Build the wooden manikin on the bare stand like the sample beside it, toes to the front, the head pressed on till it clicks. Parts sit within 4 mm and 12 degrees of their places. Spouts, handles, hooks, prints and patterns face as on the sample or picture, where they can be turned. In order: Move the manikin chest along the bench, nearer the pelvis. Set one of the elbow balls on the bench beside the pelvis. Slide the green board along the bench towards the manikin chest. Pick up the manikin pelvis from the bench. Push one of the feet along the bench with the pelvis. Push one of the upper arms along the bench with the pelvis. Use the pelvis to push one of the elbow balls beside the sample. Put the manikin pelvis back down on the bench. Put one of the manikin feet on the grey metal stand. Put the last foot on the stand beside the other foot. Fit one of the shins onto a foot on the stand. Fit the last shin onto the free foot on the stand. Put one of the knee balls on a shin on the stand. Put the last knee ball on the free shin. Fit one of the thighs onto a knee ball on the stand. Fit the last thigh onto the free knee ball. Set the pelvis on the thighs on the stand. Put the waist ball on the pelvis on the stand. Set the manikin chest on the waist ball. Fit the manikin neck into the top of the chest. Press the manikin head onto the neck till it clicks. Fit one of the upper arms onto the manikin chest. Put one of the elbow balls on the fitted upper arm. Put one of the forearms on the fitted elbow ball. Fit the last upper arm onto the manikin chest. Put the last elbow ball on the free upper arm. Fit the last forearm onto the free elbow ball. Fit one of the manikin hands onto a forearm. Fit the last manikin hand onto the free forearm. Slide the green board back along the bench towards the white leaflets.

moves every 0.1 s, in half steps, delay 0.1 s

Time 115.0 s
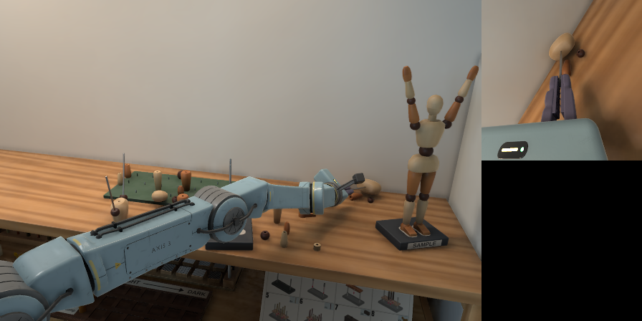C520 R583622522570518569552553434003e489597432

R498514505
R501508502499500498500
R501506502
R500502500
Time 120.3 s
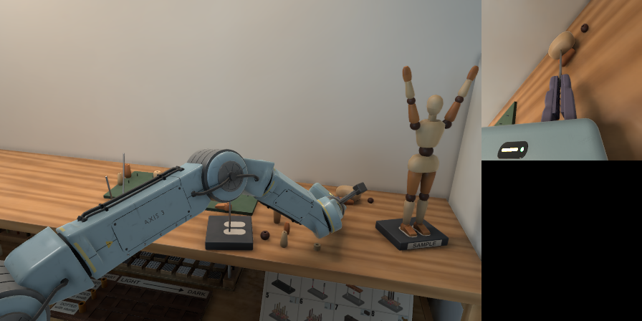C520 R572624507543520588573551453003e488574427

R496500476500494500500e500490496
R496500476500494500500
R495500476
R496498476500496500500
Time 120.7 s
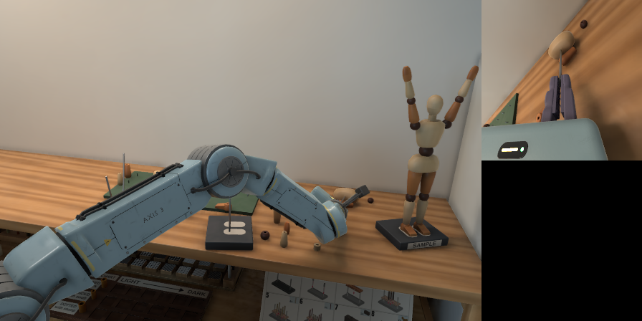C520 R570624501538520590575550457003e489571426

R495500478500496500500
R497500477500496500500
R495500476
R495498476
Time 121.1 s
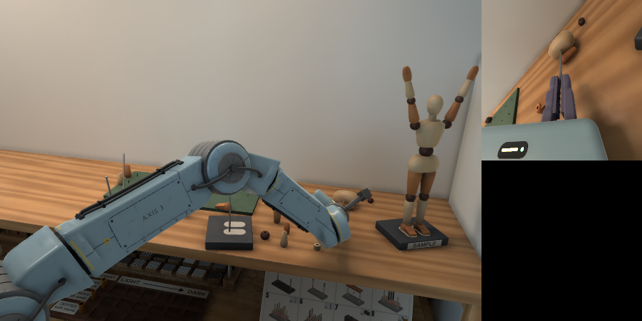C520 R569624496535521591576550459003e489568423

R495500478502498499500
R495502478
R496500476500498500500
R495498476
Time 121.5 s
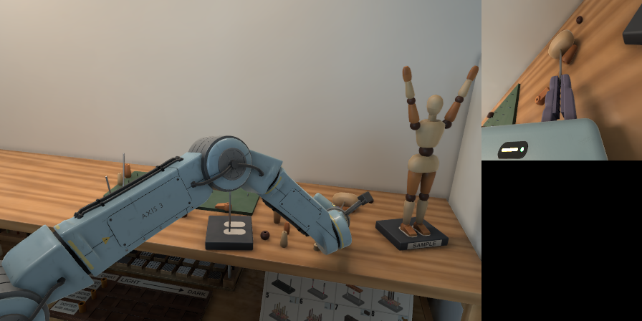C520 R568624491535520592577550460003e490566421

R495500478500498500500
R496500484
R497500488
R499500492
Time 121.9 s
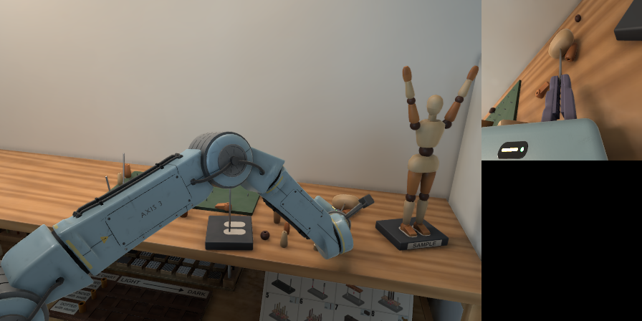C520 R567624487533520592577550461003e490563419

R500500494
hold
hold
hold
